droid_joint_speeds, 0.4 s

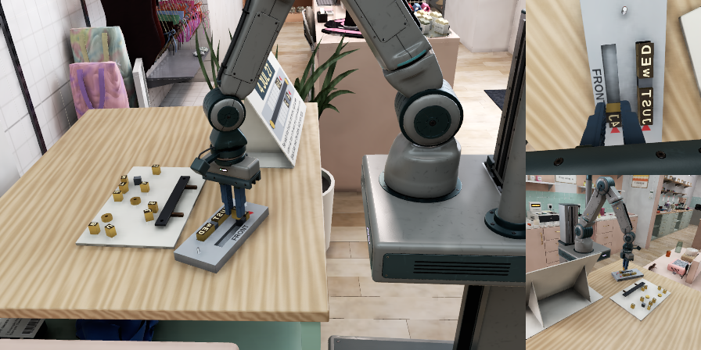R joints 1 25 14 127 -12 29 -46, 442 76 64, 0 0 -100, 93 -37 0, 17. Torso joints 559. Base. Camera 253 916 629, 13 -86 -49, -99 -11 -6

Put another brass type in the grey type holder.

[-0.02, 0.06, -0.03, 0.01, -0.03, -0.06, 0.02, 0.91, 0.000, 0.000, 0.000, 0.000]
